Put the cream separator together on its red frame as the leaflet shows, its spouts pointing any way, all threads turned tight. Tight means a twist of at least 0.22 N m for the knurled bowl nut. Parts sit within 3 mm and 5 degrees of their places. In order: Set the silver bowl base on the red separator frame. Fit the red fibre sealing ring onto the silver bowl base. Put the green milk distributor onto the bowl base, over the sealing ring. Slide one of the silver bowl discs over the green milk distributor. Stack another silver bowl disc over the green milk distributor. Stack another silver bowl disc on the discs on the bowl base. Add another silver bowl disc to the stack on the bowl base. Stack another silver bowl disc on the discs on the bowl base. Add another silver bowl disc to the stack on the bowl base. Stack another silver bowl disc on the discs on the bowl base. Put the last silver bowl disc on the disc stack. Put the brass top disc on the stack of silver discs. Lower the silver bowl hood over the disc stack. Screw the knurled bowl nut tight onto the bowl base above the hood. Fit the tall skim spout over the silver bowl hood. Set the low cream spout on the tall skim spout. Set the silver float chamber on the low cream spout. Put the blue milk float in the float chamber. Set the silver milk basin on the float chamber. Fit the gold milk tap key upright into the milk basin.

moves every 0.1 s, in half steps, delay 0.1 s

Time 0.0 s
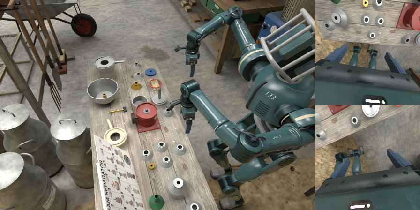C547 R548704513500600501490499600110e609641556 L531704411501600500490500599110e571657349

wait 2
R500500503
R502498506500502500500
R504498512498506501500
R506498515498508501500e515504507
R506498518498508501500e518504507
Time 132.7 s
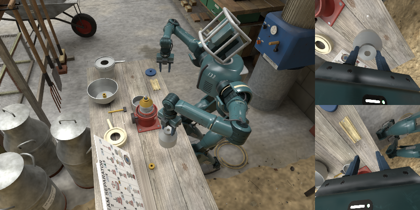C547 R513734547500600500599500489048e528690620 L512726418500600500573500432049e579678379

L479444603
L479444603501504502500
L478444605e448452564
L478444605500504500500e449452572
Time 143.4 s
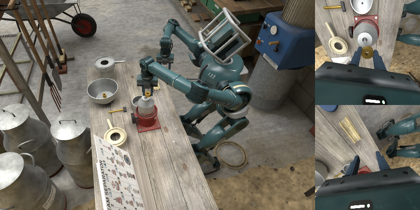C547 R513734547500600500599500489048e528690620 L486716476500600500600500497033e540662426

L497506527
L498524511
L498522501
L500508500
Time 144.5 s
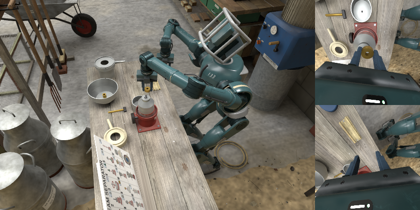C547 R513734547500600500599500489048e528690620 L485718481500600500600500498033e539663428

L488516477
L493518483
L497518492
L499516498
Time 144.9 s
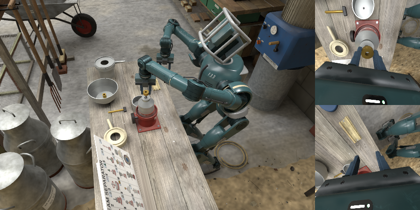C547 R513734547500600500599500489048e528690620 L483721477500600500600500498033e539665426

L500516500
L500516500
L500516500
L500514500
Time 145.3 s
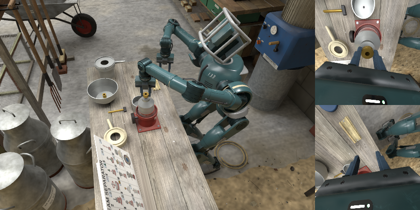C547 R513734547500600500599500489048e528690620 L483725477500600500600500498033e538667426

hold
hold
L499504498500530500500
L499504498500562500500
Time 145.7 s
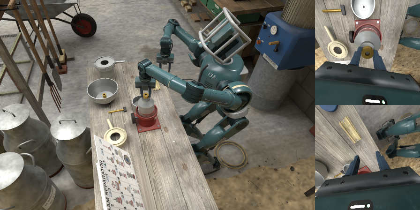C547 R513734547500600500599500489048e528690620 L483726477500600500600500495033e537667425

L499504498500586500500
L499504498498600501500
L499504498498606501500
L499504498497606500500e495514496
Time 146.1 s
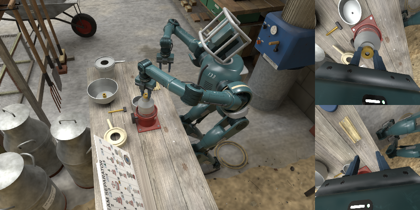C547 R513734547500600500599500489048e528690620 L483726477500600500583500444033e536670424

L499504498497606500500
L499504498497606500500
L499504498499608498500
L499504498499608498500
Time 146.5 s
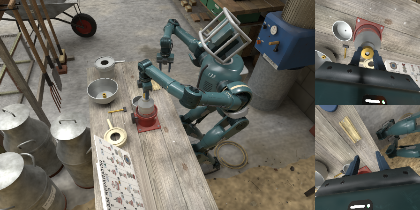C547 R513734547500600500599500489048e528690620 L483726477500600500520500402033e535673423

L499504498498608501500
L499504498498606501500
L499504498497606500500
L499504498497606500500e496508501
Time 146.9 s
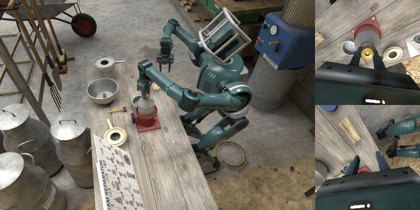C547 R513734547500600500599500489048e528690620 L483726477500600500445500417033e534677422

L499504498497608500500
L499504498498608501500
L500504500498606501500
L500504500498606501500
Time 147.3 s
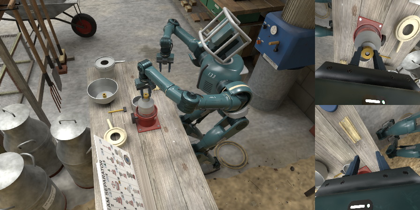C547 R513734547500600500599500489048e528690620 L483726477500600500401500490033e533680422

L500504500498608501500
L500504500498608501500
L500504500498608501500
L500504500498606501500
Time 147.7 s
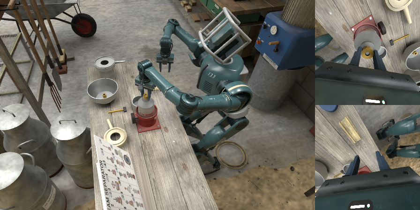C547 R513734547500600500599500489048e528690620 L483726477500600500422500563033e532683421

L500504500497606500500
L500504500497608500500
L502502499498608501500
L502502499497604500500e498504501
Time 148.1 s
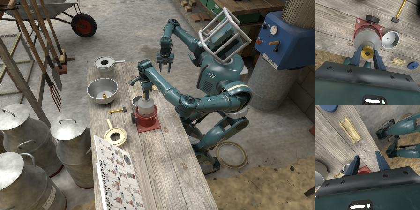C547 R513734547500600500599500489048e528690620 L483727477500600500489500599033e532685421

L502502499497594500500
L500502497497576500500
L500502497497544500500
L500502497497516500500
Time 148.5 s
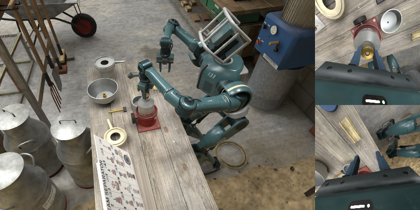C547 R513734547500600500599500489048e528690620 L483727477500600501549500587033e531686421

hold
hold
L500500500500500500500
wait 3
L500500497500468500510
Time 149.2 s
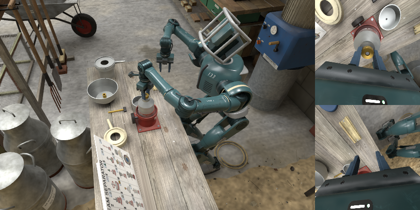C547 R513734547500600500599500489048e528690620 L483727477500600501552500585033e531686422

L500502497500436500508
L500502500500414500500
L500502500500402500500
L500500500500396500500
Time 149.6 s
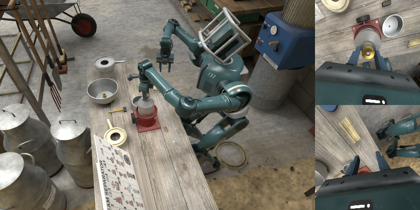C547 R513734547500600500599500489048e528690620 L483727477500600500515500599041e532686421

L500500500502394499500
L501500502503394500500
L500500500501394502500
L500500500500394500500
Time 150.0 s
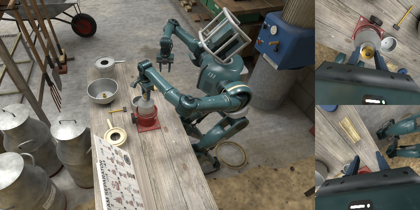C547 R513734547500600500599500489048e528690620 L483727477500600500434500575041e532684421

L500500500502394499500e504484502
L500500500503394500500
L499500498501394502500
L500500500500394500500
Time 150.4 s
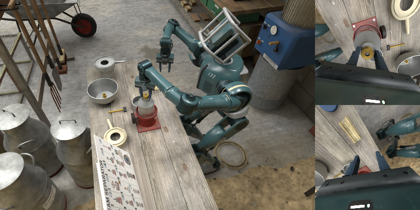C547 R513734547500600500599500489048e528690620 L483727477500600500401500516041e533681422

L501500502500394500500
L501500502501396502500
L500500500503396500500
L499500498502394499500
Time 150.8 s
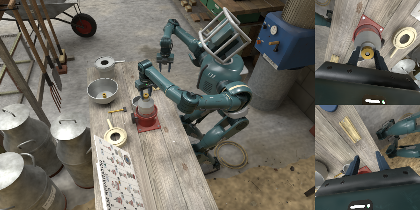C547 R513734547500600500599500489048e528690620 L483727477500600500425499434041e534679422

L499500498502394499500
L500500500500394500500e507482502
L500500500500394500500
L501500502500394500500
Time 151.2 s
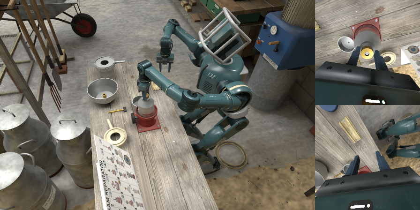C547 R513734547500600500599500489048e528690620 L483727477500600500493500400041e534676423

L500500500501394502500
L500500500501394502500
L500500500503394500500
L500500500502396499500e508478507
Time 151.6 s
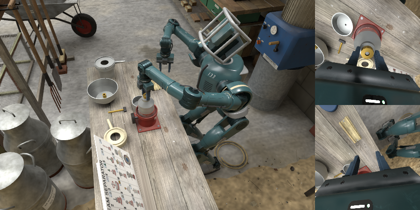C547 R513734547500600500599500489048e528690620 L483727477500600500558500419041e535673423

L500500500500396500500
L500498500500394500500
L500500500502396499500
L500500500502408499500
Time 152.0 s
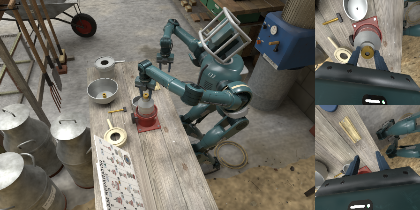C547 R513734547500600500599500489048e528690620 L483727477500600500599500483041e537669424

L500500500500430500481
L500500500500486500500
L500500500500544500500
L500500500500584500500
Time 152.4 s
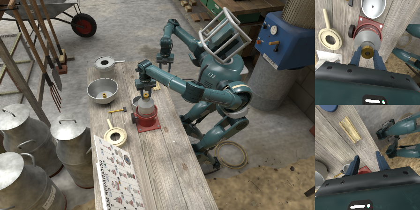C547 R513734547500600500599500489048e528690620 L483727477500600500596500527034e538667425

L500500500498602501500
L500500500498606501500
L500500500500602500500
L500500500500578500500
